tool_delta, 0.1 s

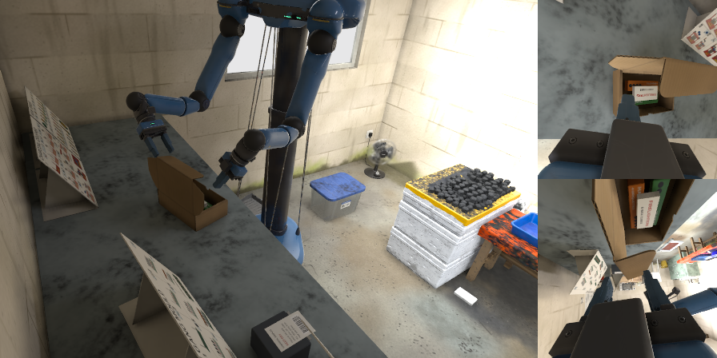R -353 638 1194, 54 64 -54, 65 8 75, 56. L -132 697 1078, -55 84 1, -56 -37 74, 0. Base. Camera 1739, 4 52 85, 100 -8 0

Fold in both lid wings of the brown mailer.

R504500473496504479463 L516459493497492503501 B500500500
